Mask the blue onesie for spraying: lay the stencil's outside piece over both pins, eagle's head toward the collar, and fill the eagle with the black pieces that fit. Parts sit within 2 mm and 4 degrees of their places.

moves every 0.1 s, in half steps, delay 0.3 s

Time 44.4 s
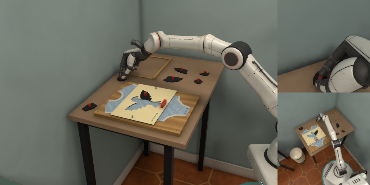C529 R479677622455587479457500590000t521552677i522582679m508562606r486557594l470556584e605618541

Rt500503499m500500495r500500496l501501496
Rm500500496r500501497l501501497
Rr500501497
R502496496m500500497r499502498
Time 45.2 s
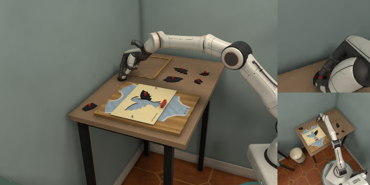C529 R479676622455587479458500591000t521552676i523581678m509562597r486558587l470557578e605618540

R515446451502530499500
R518454440501534497500t500504499i500496499m500500499r500500499l500500499
R520468433501536497500i501495499r500500498
R523482430501538497500t501505499m500501498r500501498l500501498
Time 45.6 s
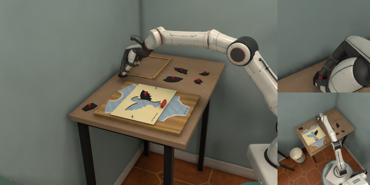C529 R481667616452586484469501595000t521552676i523581678m509562597r486559586l470557578e608611535

R522492425501538497500t501507498i501494498m500501497r500501497l500501498
R522496425501538497500m500501496l501501498
R520498426501538497500r500501497l501501498
R522498425499538498500
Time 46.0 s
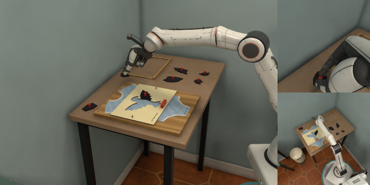C529 R486662600449586500500501600000t522552676i523581678m509563595r486559584l469558576e614600519

R522498425499536498500
R520500426499536498500
R520500426499538498500
R520500426498538497500
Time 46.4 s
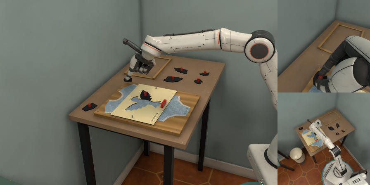C529 R491661585450586514528501596000t522552676i523581678m509563592r486560582l470559574e615598510

R521500423498538497500
R519504425499536498500
R519512427499526498500
R518522437499516498500
